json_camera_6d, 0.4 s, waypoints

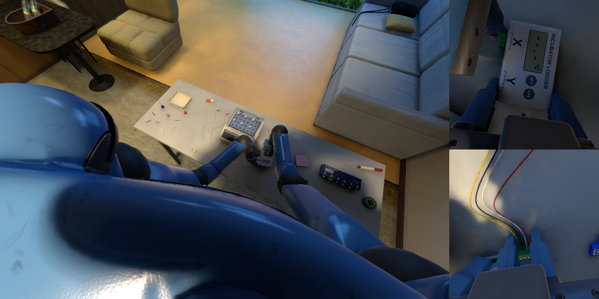R 273 31 953, -3 54 84, 97 21 -10, 19. L 201 62 931, 46 45 76, -20 89 -40, 65. Base. Camera 894, 0 -42 -91
{"right": {"position": [0.273, 0.031, 0.953], "rotation": [0.232, -0.815, 0.532, 0.972, 0.214, -0.097], "gripper": 0.019}, "left": {"position": [0.201, 0.062, 0.931], "rotation": [0.864, -0.034, -0.503, -0.199, 0.894, -0.402], "gripper": 0.065}, "base": [0.000, 0.000, 0.000]}

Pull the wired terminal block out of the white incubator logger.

{"right": {"position": [0.267, 0.022, 0.957], "rotation": [0.138, -0.837, 0.530, 0.990, 0.129, -0.053], "gripper": 0.000}, "left": {"position": [0.199, 0.067, 0.930], "rotation": [0.860, -0.021, -0.509, -0.220, 0.885, -0.410], "gripper": 0.055}, "base": [0.000, 0.000, -0.001]}
